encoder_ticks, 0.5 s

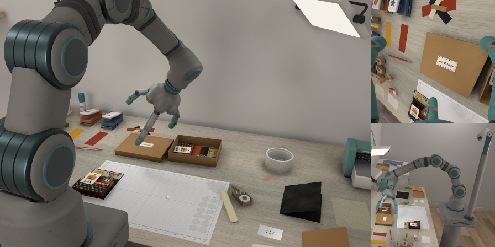R joints 4 26 27 70 42 57 82, 659 62 858, 16 56 -82, -29 -76 -58, 183, tips 0 -101 179, 88 50 179, -88 51 179. Camera -411 -406 1408, 86 26 -43, 30 -95 1
2096,2349,2352,2842,2530,2698,2981,183,0,-101,179,88,50,179,-88,51,179

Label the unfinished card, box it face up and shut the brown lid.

2112,2406,2366,2793,2643,2768,2803,183,0,-101,179,87,51,179,-88,51,179
